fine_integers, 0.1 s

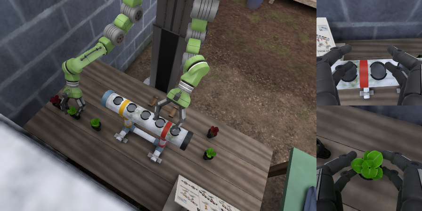R 708 -224 880, 61 22 -76, 34 -94 0, 44, tips 19 -30 146, 18 30 146, -18 31 147, -18 -31 147. L 627 283 1144, 78 -8 -62, -10 -99 0, 65, tips 18 41 146, 18 -41 146, -18 -40 146, -18 41 146. Base. Camera 935 349 1825, -46 -16 -87, -46 88 8
70790,-22419,88025,-28003,-4871,-10238,4376,1855,-3022,14637,1842,2953,14609,-1842,3066,14660,-1842,-3107,14669,62692,28288,114432,27813,-1425,13544,6543,1815,4079,14633,1842,-4065,14631,-1842,-4018,14616,-1842,4051,14624,0,0,0

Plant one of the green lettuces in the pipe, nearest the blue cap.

70798,-22427,87912,-28006,-4875,-10234,5849,1855,-3822,14637,1842,3753,14709,-1842,3966,14660,-1842,-3907,14669,62715,28267,114431,27814,-1425,13542,6575,1815,4139,14616,1842,-4149,14629,-1842,-4054,14618,-1842,4101,14595,-3,-6,-3
